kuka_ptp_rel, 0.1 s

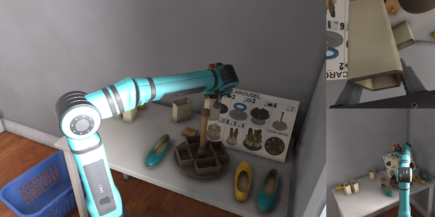R joints 52 -11 105 41 70 -75, 506 -344 310, 66 16 -74, -24 97 0, 54. Camera -599 -334 925, 83 17 -53, 20 -98 0

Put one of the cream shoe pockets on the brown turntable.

PTP_REL {A1 1.95, A2 0.55, A3 1.34, A4 0.42, A5 0.96, A6 -3.92}
GRIP(41.8)
